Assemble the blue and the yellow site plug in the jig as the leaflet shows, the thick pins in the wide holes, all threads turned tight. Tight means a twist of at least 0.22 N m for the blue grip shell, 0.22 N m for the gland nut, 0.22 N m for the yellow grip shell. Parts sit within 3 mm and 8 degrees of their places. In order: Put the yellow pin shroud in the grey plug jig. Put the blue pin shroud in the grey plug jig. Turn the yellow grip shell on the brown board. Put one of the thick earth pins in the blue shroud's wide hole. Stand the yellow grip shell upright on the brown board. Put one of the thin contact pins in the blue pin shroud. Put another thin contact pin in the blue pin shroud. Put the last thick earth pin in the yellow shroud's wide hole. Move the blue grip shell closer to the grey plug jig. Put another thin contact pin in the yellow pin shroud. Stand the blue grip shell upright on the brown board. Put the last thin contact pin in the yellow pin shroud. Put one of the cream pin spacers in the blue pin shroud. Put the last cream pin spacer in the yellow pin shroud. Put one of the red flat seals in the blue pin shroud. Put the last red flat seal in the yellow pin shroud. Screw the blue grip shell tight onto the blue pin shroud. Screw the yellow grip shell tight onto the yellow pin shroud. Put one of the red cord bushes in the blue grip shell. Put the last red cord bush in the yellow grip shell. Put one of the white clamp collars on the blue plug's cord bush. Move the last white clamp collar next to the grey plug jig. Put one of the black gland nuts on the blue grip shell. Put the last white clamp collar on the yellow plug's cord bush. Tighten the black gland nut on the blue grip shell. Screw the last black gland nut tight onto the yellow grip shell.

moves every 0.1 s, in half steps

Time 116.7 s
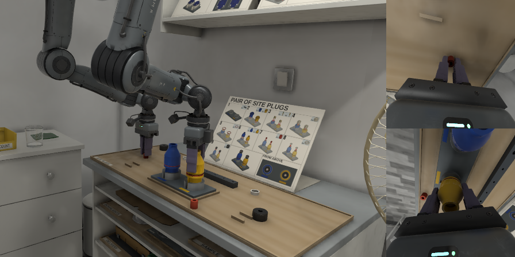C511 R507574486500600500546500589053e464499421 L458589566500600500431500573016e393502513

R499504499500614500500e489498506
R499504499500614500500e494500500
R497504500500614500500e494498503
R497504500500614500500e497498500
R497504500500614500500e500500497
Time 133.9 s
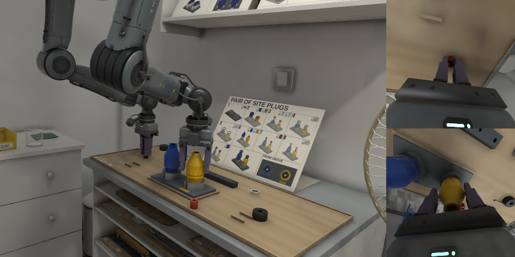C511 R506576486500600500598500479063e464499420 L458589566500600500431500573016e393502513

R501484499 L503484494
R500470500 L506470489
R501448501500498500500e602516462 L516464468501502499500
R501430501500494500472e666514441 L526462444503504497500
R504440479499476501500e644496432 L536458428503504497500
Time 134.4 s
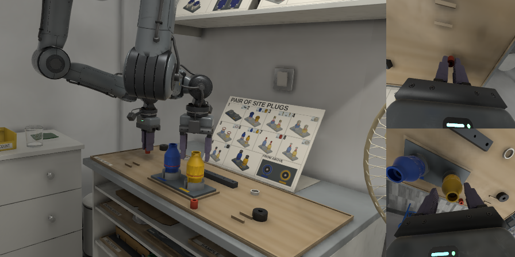C511 R506564487501600501598499481063e486502411 L462581559501600502432500574016e389501509

R500460458497450503500e559484426 L538456421503506497500
R493484453500434503500e484484429 L536454417501506496500
R496510450500428500500e434488444 L538454416503504494500
R499532450500426500500e403486461 L542452417503504494500
R499546450500426500500 L542452417503506497500
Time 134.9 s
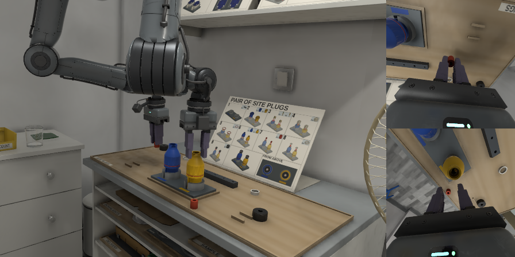C511 R507563474500600500592500539035e482498395 L473568536506600505436500577016e383500511

R499552450500426500500 L541452416503506497500
R501554449500424500500 L541452416503506494500
R499554450501426499500 L542456417503506494500
R501550452501432499500 L541462416501504496500
R502540462500446500500 L535472430501504496500
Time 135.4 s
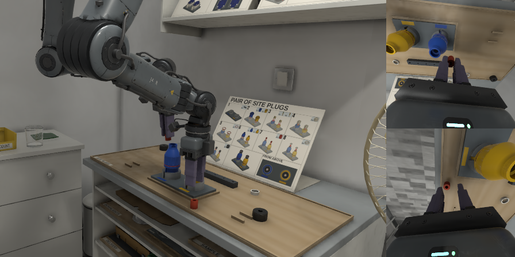C511 R506577460500600500545500589035e458491393 L484556513510599508440500580016e389501524

R502526476500462500500 L525484451
R499514487500480500500 L512494475
L504498490
hold
R500500503501500499500
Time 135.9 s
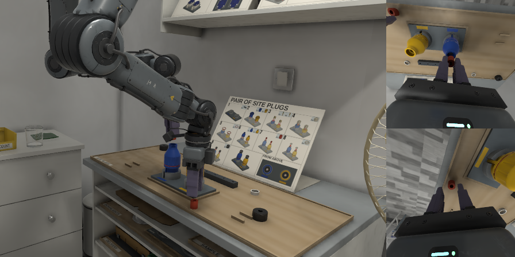C511 R506581457500600500528501596035e456490392 L488553506511599508441500581016e394501525

hold
R500500500500500500500
R501506501 L501506501
R501514501 L504516501
R500522503 L501520501
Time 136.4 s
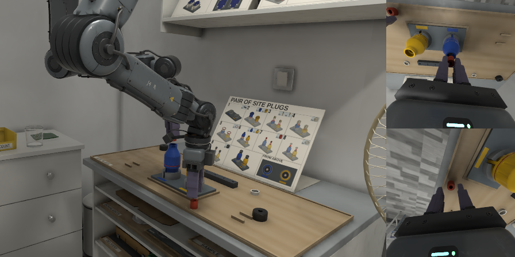C511 R506583457500600500528500596035e456490392 L488555506511599508441500581016e394501525

R501528501 L500514500
R500526500 L499508499
R500518500500500500465 L497506497
R500510500 L499506499497502503500
L501506501493502510500
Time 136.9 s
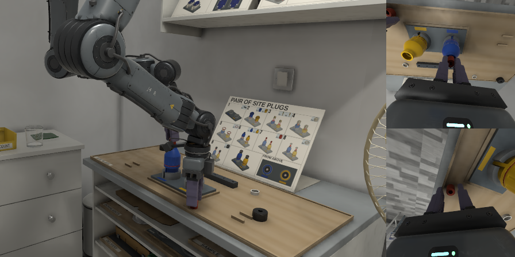C511 R506588457500600500528500596030e456492395 L488558506510599507441500581016e394501524

L504510501491500514500
L503518500491500514500
L499514501493500510500
L499506501
hold
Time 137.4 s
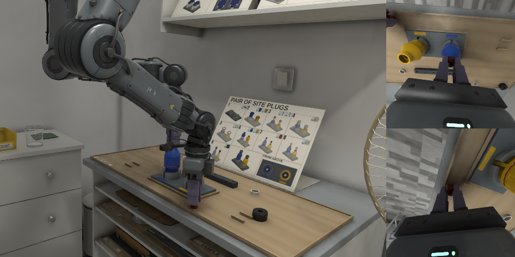C511 R507588457500600500528500596017e456492395 L488561506501600500441500581016e397502514

hold
R501486501 L500502500500500500514
R500468506500496500500
R500448520500482497500
R501432535500468494500 L500498500
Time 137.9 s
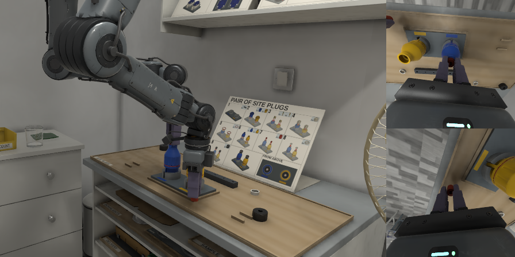C511 R506582459501600500522500598017e459491391 L488561506501600500441500581016e398502514

R501424550499458493500 L500488503
R499422557499452493500 L503476511500500500524
R501422561499448493500 L508478543500502500500
R499424562501446493500 L513490571500504500500
R499436565501444493500 L515512586501504501500
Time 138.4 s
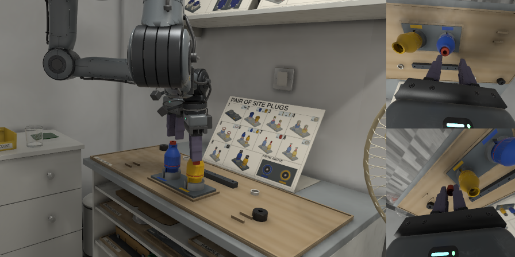C511 R506560474509600502477500597017e490494385 L490557515501600500443500582040e399502513

R498452564501446493500 L516530588501504501500
R499472551503458494500 L516538591500504500500
R500486534503474497500 L516542591500504500500
R498496516501488499500 L515544586500504500500
L516542588501504499500
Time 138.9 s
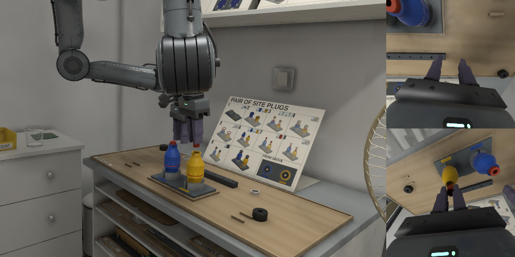C511 R506553486512599507446500584017e498496392 L494567539500600500446500584040e408502514

R500500500 L516542588501504499500
L515542586500504500500
L516540585500504500500
L513536579501504499500
L509528561501504499500
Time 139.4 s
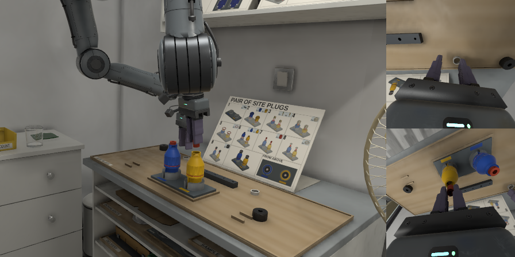C511 R506553486512599507446500584017e498496392 L498579563500600500449500586040e419500525

L505518537
L504508516
hold
hold
hold
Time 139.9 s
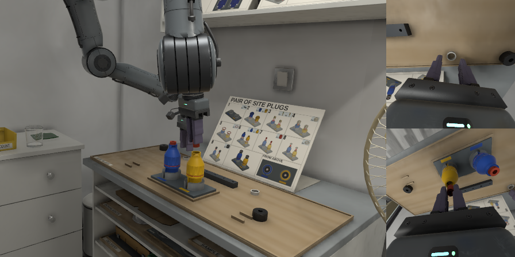C511 R506553486512599507446500584017e498496392 L499581568500600500450500587040e422499528

R503512500 L500514503
R503522500 L501528504
R500518500 L501538504
R499512499 L501540501
R499508499 L500532500
